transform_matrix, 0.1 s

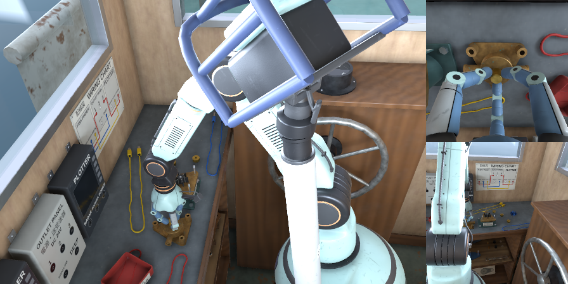R 366 125 48, 0 1 -100, 9 100 1, 19, tips 0 -18 146, 14 8 145, -15 9 145. Base. Camera -201 651 1010, 45 -60 -66, -83 -56 -5
matrix: -0.996 0.085 -0.003 0.366 0.085 0.996 0.008 0.125 0.004 0.008 -1.000 0.048; gripper: 0.019; thumb: 0.000 -0.018 0.146; index: 0.014 0.008 0.145; middle: -0.015 0.009 0.145
base: 0.000 0.000 0.000

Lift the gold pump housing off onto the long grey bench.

matrix: -0.998 0.059 -0.003 0.366 0.059 0.998 0.008 0.125 0.004 0.008 -1.000 0.064; gripper: 0.028; thumb: 0.000 -0.021 0.146; index: 0.017 0.009 0.145; middle: -0.018 0.010 0.146
